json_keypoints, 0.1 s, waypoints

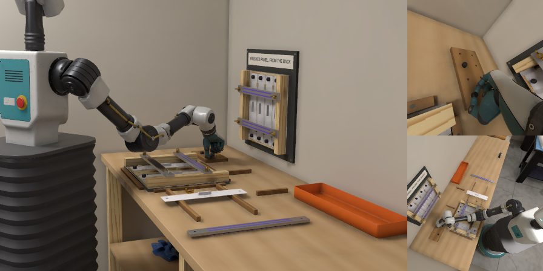R 645 -323 12, 0 0 -100, 99 10 0, 4, tips 18 33 106, 19 59 108, 7 45 63, -10 43 55, -22 42 50. Base. Camera -1275 -1354 509, 86 48 -18, 49 -87 1
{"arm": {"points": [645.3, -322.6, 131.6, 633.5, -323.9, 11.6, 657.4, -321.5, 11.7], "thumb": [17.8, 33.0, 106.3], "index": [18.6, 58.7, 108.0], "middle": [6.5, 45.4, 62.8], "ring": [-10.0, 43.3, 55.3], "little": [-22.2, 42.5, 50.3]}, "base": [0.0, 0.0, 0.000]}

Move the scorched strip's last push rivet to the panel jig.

{"arm": {"points": [645.5, -322.8, 132.3, 631.3, -324.8, 12.3, 660.8, -321.8, 12.4], "thumb": [17.8, 28.8, 106.3], "index": [18.1, 62.5, 108.2], "middle": [6.6, 44.5, 62.7], "ring": [-10.2, 43.2, 55.4], "little": [-21.6, 42.0, 50.8]}, "base": [-0.3, 0.4, 0.000]}
